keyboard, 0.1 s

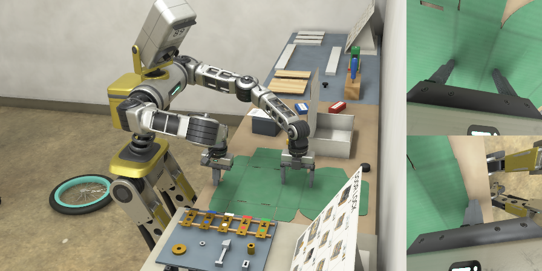R -13 977 1526, -9 100 3, -95 -9 31, 0. L 278 975 1494, 0 100 0, 95 0 -31, 88. Base. Camera 989, -3 46 89, 100 6 0

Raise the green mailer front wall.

R> d1 r7
